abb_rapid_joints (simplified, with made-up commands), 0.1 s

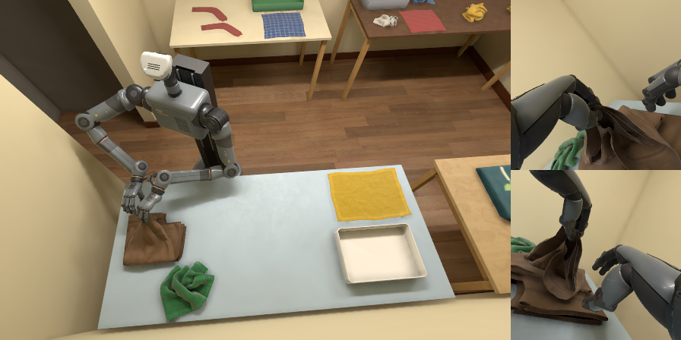R joints 62 59 -106 110 -46 -61 144, 560 -51 95, 64 35 -69, 72 6 69, 59, tips 16 9 124, 27 85 125, 6 85 125, -16 85 121. L joints 16 23 -44 112 -36 -60 64, 599 50 164, 64 -1 -77, -77 3 -64, 0, tips 17 -42 121, 25 -58 125, 6 -58 125, -13 -52 121. Torso joints 647. Base. Camera 720 690 1329, -43 -18 -88, -37 93 0
T_ROB_R: MoveAbsJ [61.6,59.3,-106.3,110.3,-46.2,-60.9,144.3], v10, fine, tool0;
T_ROB_R: g_MoveTo 59.2;
T_ROB_R: Set_thumb [16.4,9.0,123.6];
T_ROB_R: Set_index [27.0,84.6,124.5];
T_ROB_R: Set_middle [5.6,84.8,124.6];
T_ROB_R: Set_ring [-16.0,85.1,120.9];
T_ROB_L: MoveAbsJ [16.3,23.3,-44.4,111.5,-36.2,-59.9,64.1], v10, fine, tool0;
T_ROB_L: g_MoveTo 0.0;
T_ROB_L: Set_thumb [17.4,-42.4,121.3];
T_ROB_L: Set_index [24.5,-58.3,124.8];
T_ROB_L: Set_middle [5.6,-57.7,124.8];
T_ROB_L: Set_ring [-13.0,-51.7,121.2];
Set_torso [647.5];
Set_base [0.0,0.0,0.0];

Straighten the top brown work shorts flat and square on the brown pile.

T_ROB_R: MoveAbsJ [60.2,58.6,-105.1,109.9,-46.6,-61.6,147.1], v60, fine, tool0;
T_ROB_R: g_MoveTo 60.8;
T_ROB_R: Set_thumb [16.4,8.1,123.6];
T_ROB_R: Set_index [26.9,84.8,124.5];
T_ROB_R: Set_middle [5.6,85.0,124.6];
T_ROB_R: Set_ring [-15.9,85.0,120.9];
T_ROB_L: Set_thumb [20.6,-68.3,108.1];
T_ROB_L: Set_index [22.6,-39.1,116.6];
T_ROB_L: Set_middle [5.6,-47.4,120.4];
T_ROB_L: Set_ring [-13.1,-51.9,120.4];
